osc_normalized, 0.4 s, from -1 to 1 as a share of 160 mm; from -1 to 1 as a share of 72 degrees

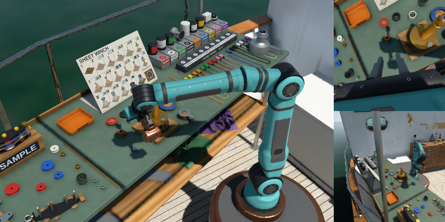R 414 529 188, 51 -1 -86, -2 -100 0, 35. Base. Camera -597 1037 1168, 64 -43 -64, -56 -83 0

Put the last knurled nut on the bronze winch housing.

[-0.003, 0.007, -0.604, 0.000, -0.009, 0.019, 0.37, 0.000, 0.000, 0.000]
